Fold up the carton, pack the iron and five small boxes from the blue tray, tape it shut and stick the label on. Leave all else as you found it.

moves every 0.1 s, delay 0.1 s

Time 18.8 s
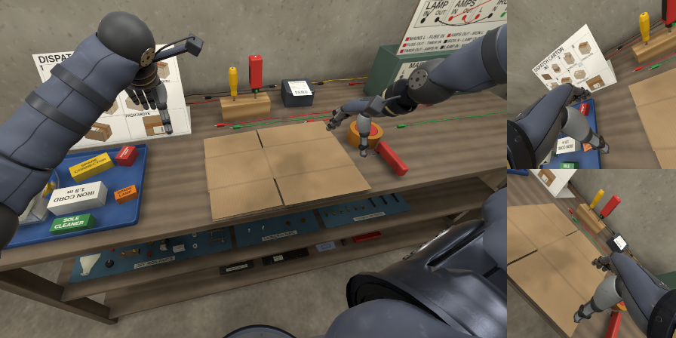C548 R563595361500600500453500588096t515488623i521606624m504606625r487607622l472604602e599492288 L449579362500600500547500412096t515512623i521394624m504394625r487393622l472396602e416562281 E472548

hold
R500498500 L500498500
R500495500e500495500 L500495500e500495500
R500490500e500490501 L500490500e500490500
R500486499e500485501 L500486499e500486500
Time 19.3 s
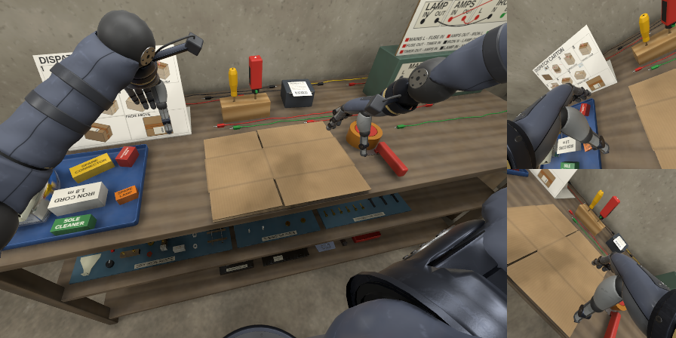C548 R564595361500600500453500588096t515488623i521606624m504606625r487607622l472604602e599492287 L449579363500600500547500412096t515512623i521394624m504394625r487393622l472396602e416562281 E472548

R500482499e500482501 L500482499e500482500
R500478500e500479499 L499477500e500478500
R500474500e500478496 L499474500e500476501
R500475500e500479496 L500475499e501478501
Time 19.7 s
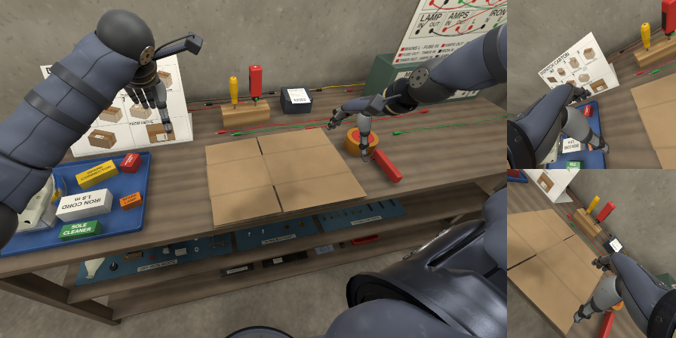C548 R564594361500600500453500588096t515488623i521606624m504606625r487607622l472604602e599491287 L449578363500600500547500412096t515512623i521394624m504394625r487393622l472396602e416561281 E472548

R500480500e500481500 L500480499e500481500
R500481500e500481501 L501482500e500481500
R500481500e500480500 L500481501e500480500
R500481500e500480500 L500481500e500481500
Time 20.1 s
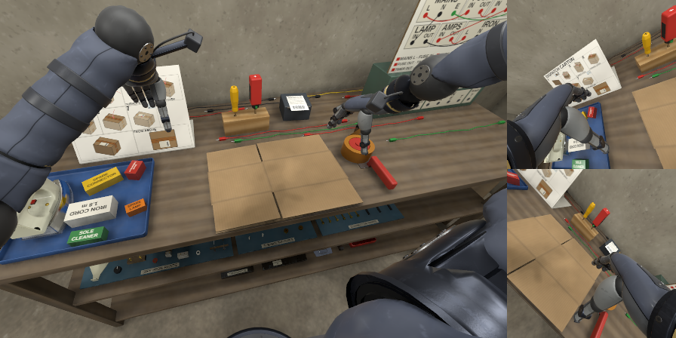C548 R564593361500600500453500588096t515488623i521606624m504606625r487607622l472604602e599492286 L449577362500600500547500412096t515512623i521394624m504394625r487393622l472396602e416562281 E472548

R500480499e500480500 L500480499e500481500
R500479499e500480499 L500479499e500479500
R500480500e500480500 L500479500e500480500
R500481500e500481501 L500481500e500481500
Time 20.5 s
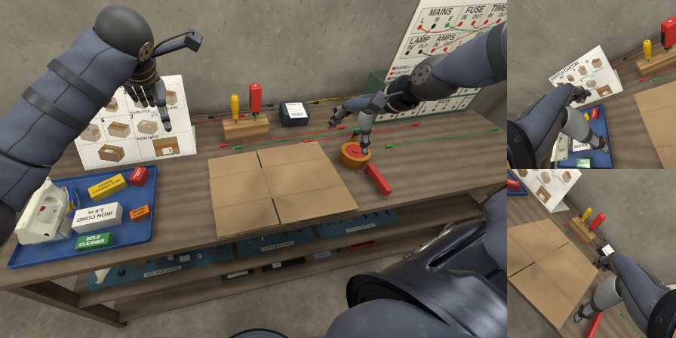C548 R564593361500600500453500588096t515488623i521606624m504606625r487607622l472604602e599492286 L449577362500600500547500412096t515512623i521394624m504394625r487393622l472396602e416562281 E472548

R499480500e500480500 L500481500e500480500
R499481500e500480500 L500481500e500481500
R500481500e500481501 L499481500e500481500
R500481500e501481500 L500481500e500481500
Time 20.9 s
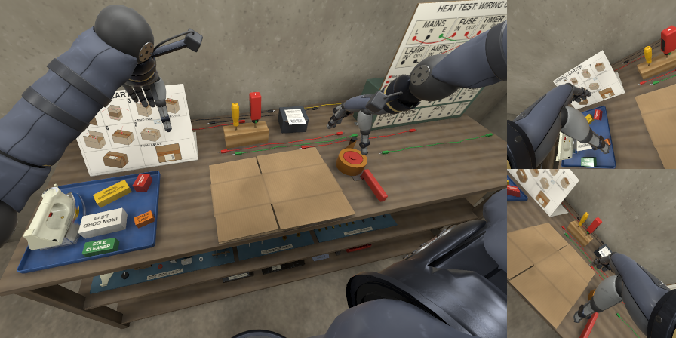C548 R563593361500600500453500588096t515488623i521606624m504606625r487607622l472604602e599492286 L449577362500600500547500412096t515512623i521394624m504394625r487393622l472396602e416562281 E472548

R500480500e500480500 L500480500e500480500
R500480500e500480500 L500480500e500480500
R500481499e500480500 L500481499e500481500
R500481499e500480500 L500481499e500481500
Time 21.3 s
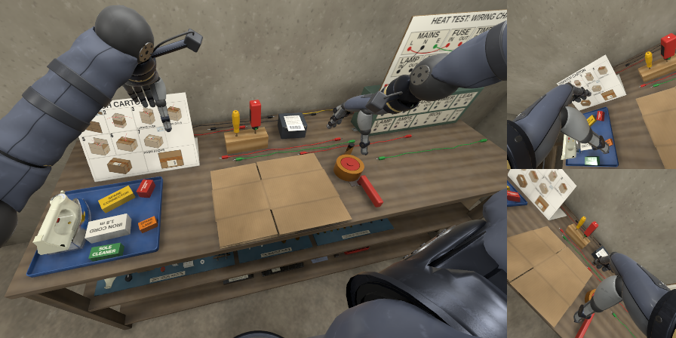C548 R563594361500600500453500588096t515488623i521606624m504606625r487607622l472604602e599491286 L449578362500600500547500412096t515512623i521394624m504394625r487393622l472396602e416561281 E472548

R500479500e500480500 L500479500e500480500
R500479500e500480500 L499479500e500479500
R500480500e500480500 L500480500e500480500
R500482500e500481502 L500482500e500482500
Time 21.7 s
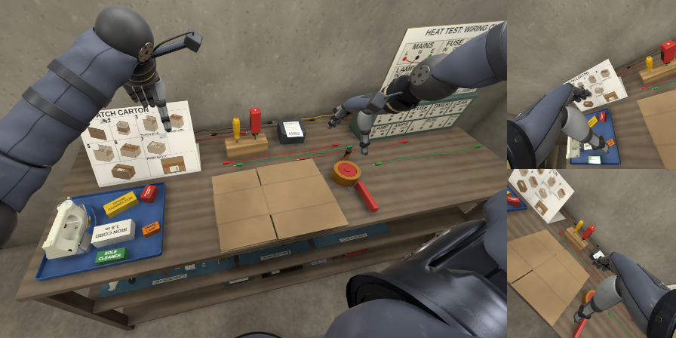C548 R563593361500600500453500588096t515488623i521606624m504606625r487607622l472604602e599492286 L449577362500600500547500412096t515512623i521394624m504394625r487393622l472396602e416562281 E472548

R500486500e500482504 L500486500e499484499
R500491500e500488504 L500491500e499488499
R500496499e500495501 L500496500
Re500499499
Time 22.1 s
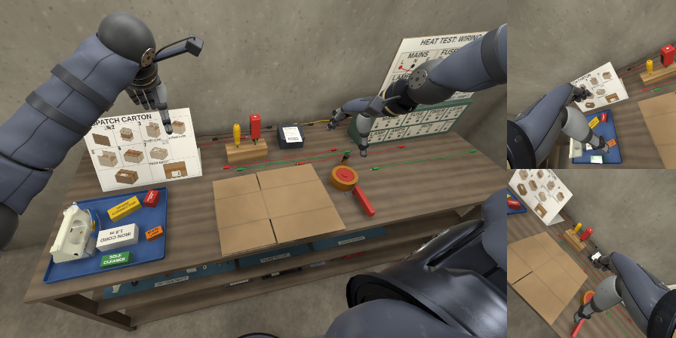C548 R564595361500600500453500588096t515488623i521606624m504606625r487607622l472604602e599492288 L449579363500600500547500412096t515512623i521394624m504394625r487393622l472396602e416563281 E472548

hold
hold
B499500502
B492500512
B480500528
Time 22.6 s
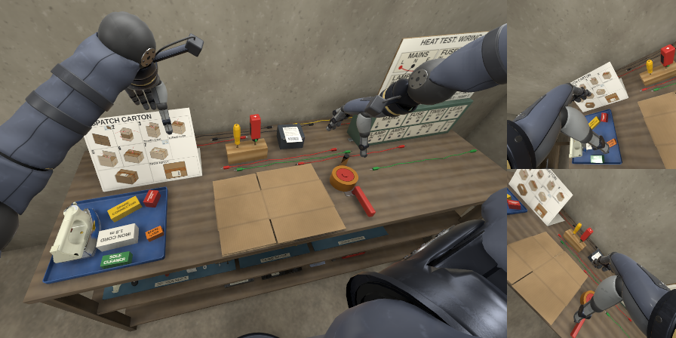C548 R564595360500600500453500588096t515488623i521606624m504606625r487607622l472604602e599492287 L449579363500600500547500412096t515512623i521394624m504394625r487393622l472396602e416562281 E472548

R499498497 L499498496 B469499544
L499496492 B460498557
R499496494 B455497564
R499498497 L499498496 B454497564
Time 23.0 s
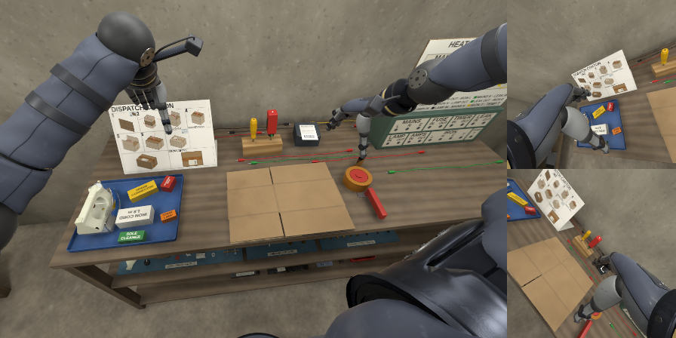C548 R563595360500600499453500588096t515488623i521606624m504606625r487607622l472604602e598492287 L449579362500600499547499412096t515512623i521394624m504394625r487393622l472396602e416562279 E472548

B457498559
L502501503 B463498551
B472499540
L500501503 B483499522
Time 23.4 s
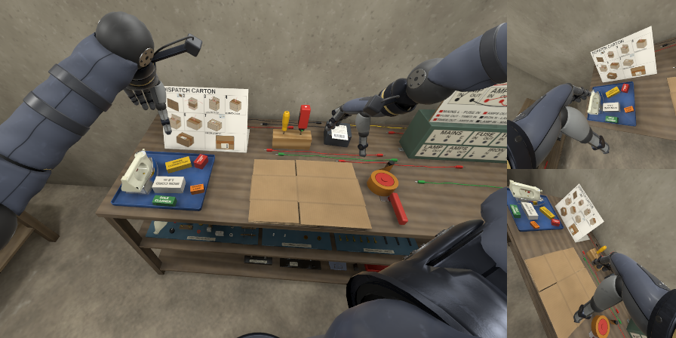C548 R563595361500600500453500588096t515488623i521606624m504606625r487607622l472604602e598492289 L449579363500600500547500412096t515512623i521394624m504394625r487393622l472396602e416562281 E472548

R500500502 L500501503 B496500508
B510500506
R500502504 L500502505 B524500512
B536500521
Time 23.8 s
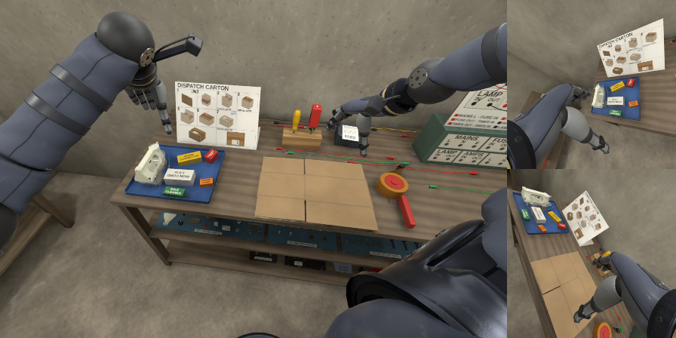C548 R563594361500600501453499588096t515488623i521606624m504606625r487607622l472604602e598492289 L449578363500600501547500412096t515512623i521394624m504394625r487393622l472396602e415562282 E472548

R495502505 L495503505 B546501529
B554502535
B559502536
L497501500 B560502535
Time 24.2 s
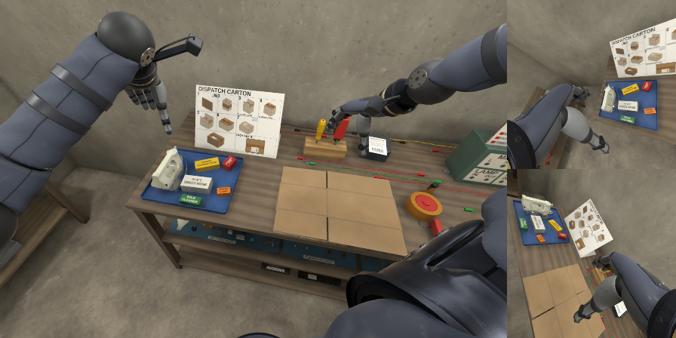C548 R563595361499600500453500588096t515488623i521606624m504606625r487607622l472604602e598492288 L449579362500600500547500412096t515512623i521394624m504394625r487393622l472396602e415562281 E472548

B557502534
B552501531
B545501526
B534501521
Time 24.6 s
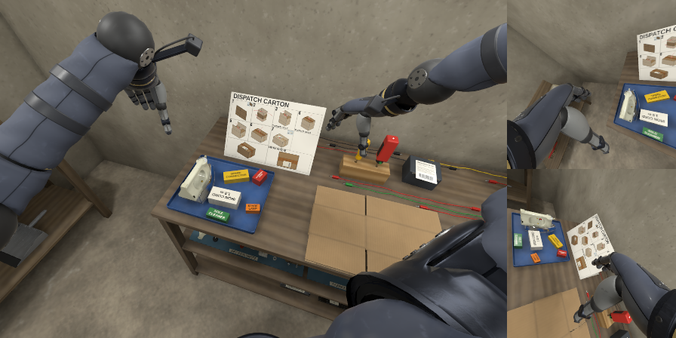C548 R563595360500600500453500588096t515488623i521606624m504606625r487607622l472604602e599492287 L449579362500600500547499412096t515512623i521394624m504394625r487393622l472396602e416562280 E472548

B522500513
R503498495 L503497496
L505496495 B501500495
B499500484
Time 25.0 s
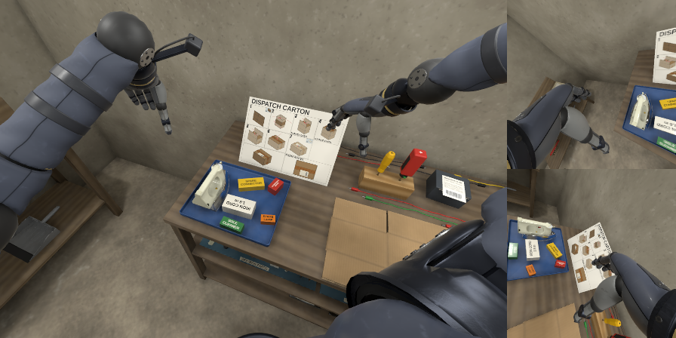C548 R564595360500600499453501588096t515488623i521606624m504606625r487607622l472604602e600492286 L449580362501600499547499412096t515512623i521394624m504394625r487393622l472396602e418562280 E472548

B500500471
L500501502 B500500460
L499502504 B500500451
R501500501 L501501502 B500500443
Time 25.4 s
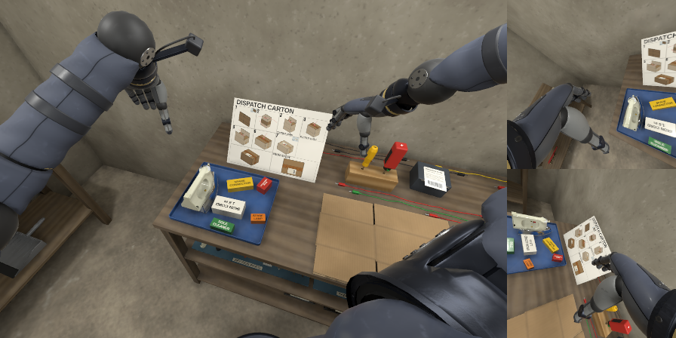C548 R564595361500600500453500588096t515488623i521606624m504606625r487607622l472604602e599492288 L449579363500600500547500412096t515512623i521394624m504394625r487393622l472396602e416562281 E472548

R503499498 B500500435
B500500430
B500500426
B500500424
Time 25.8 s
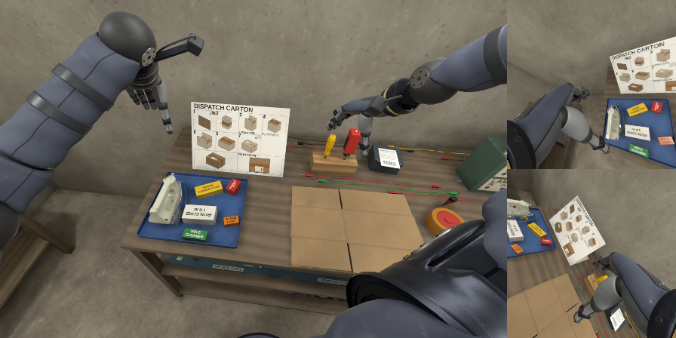C548 R564595360500600500453500588096t515488623i521606624m504606625r487607622l472604602e599492287 L449579363500600500547500412096t515512623i521394624m504394625r487393622l472396602e416562281 E472548

L499500501 B500500424
B500500426
B500500428
B500500433
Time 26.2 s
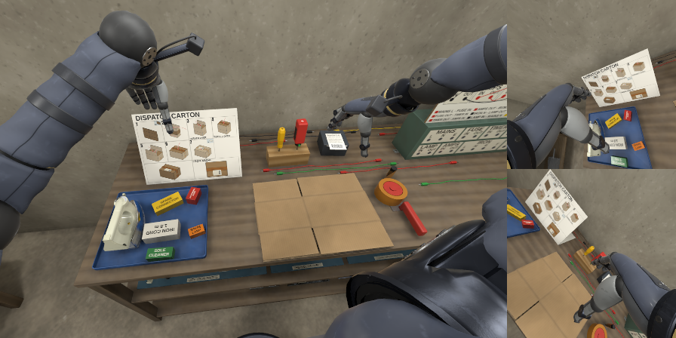C548 R564595360500600500453500588096t515488623i521606624m504606625r487607622l472604602e599492287 L449579363500600500547500412096t515512623i521394624m504394625r487393622l472396602e417562281 E472548

B499500440
L499500499 B499500448
B500500457
L497500499 B501500467
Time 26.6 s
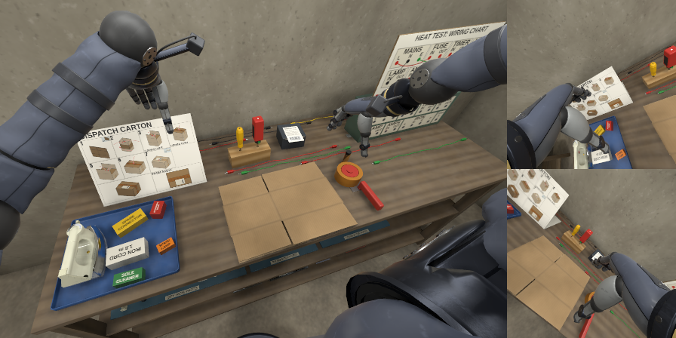C548 R564595360500600500453500588096t515488623i521606624m504606625r487607622l472604602e599492287 L449579363500600500547500412096t515512623i521394624m504394625r487393622l472396602e416562281 E472548

R497500500 B500500478
B500500490
R498500500 L498500499
hold
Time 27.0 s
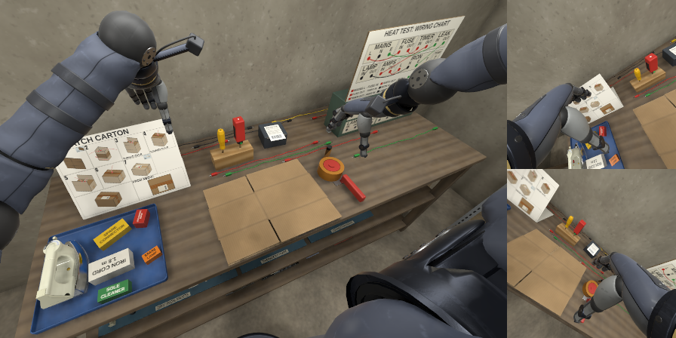C548 R564595360500600500453500588096t515488623i521606624m504606625r487607622l472604602e599492287 L449579363500600500547500412096t515512623i521394624m504394625r487393622l472396602e416562281 E472548

R499499500
hold
hold
hold
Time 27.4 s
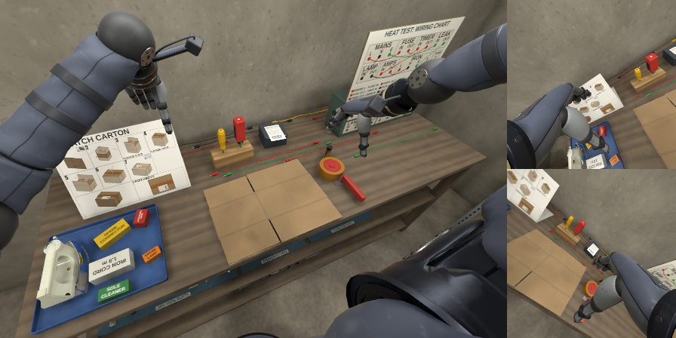C548 R564595361500600500453500588096t515488623i521606624m504606625r487607622l472604602e599492288 L449579363500600500547500412096t515512623i521394624m504394625r487393622l472396602e416562281 E472548

Lt509495502i500496498m500499500
Lt540471500i502488494m500489498r500496499l500499500
Lt559440485i504472483m500473493r498485494l497496497
Lt548416465i505465474m500465486r497476489l493489491
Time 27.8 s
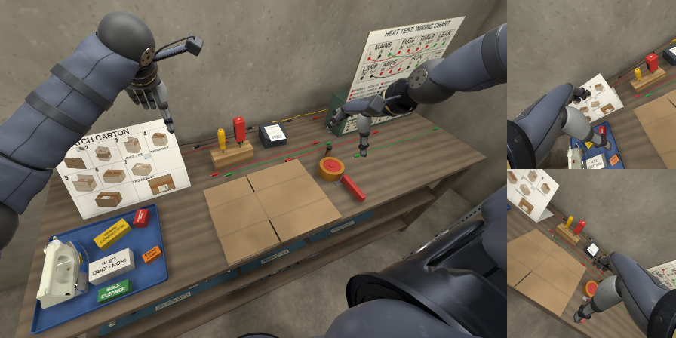C548 R563595361500600500453500588096t515488623i521606624m504606625r487607622l472604602e599492288 L449579363500600500547500412096t529505625i521392623m504391625r487392621l472396602e416562281 E472548

Lt506412453i504471476m500470483r496474484l490483485
Lt482439464i502486486m500484488r497482487l491486487
Lm500490491r498490491
Lt488491496i501497496m501494494r499491491l497496495
